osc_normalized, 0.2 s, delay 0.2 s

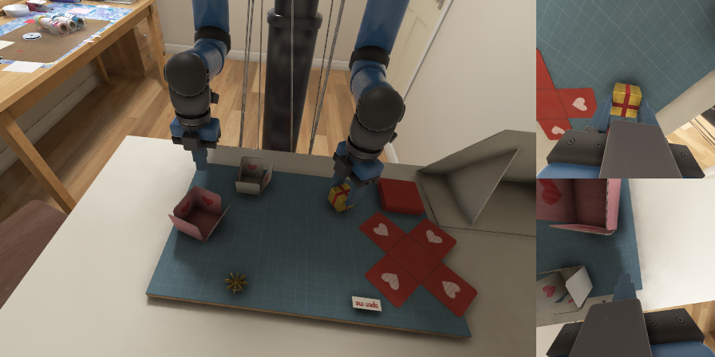R 402 -176 80, 0 0 -100, 1 -100 0, 0. L 426 171 71, 0 0 -100, -85 -52 0, 45. Base. Camera 849 10 537, -68 -3 -73, -12 99 6

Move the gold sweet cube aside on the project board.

[0.000, 0.000, 0.000, 0.000, 0.000, 0.000, 1.00, 0.255, -0.147, -0.002, 0.003, 0.003, 0.371, 0.17, 0.000, 0.000, 0.000]
